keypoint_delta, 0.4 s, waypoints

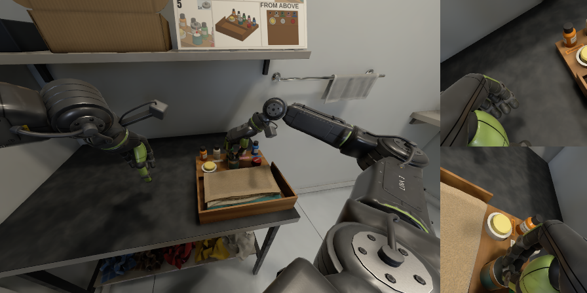R 57 358 443, -3 100 4, -99 -4 16, 4, tips 15 39 124, 24 57 125, 6 58 125, -10 43 56, -22 41 51. L -192 284 285, 14 99 -10, 32 -14 -94, 46, tips 15 -16 124, 21 -77 125, 4 -78 125, -13 -78 122, -28 -80 109. Base. Head -33 35. Camera 444, 0 58 81, 100 0 0

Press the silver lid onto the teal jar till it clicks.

R500503500495499501504499499t501517493i498490496m500491496r500499500l501500501 L500500500499501504501499496t500500500i500499499m500500500r500500500l500501500 B500500500 E501500
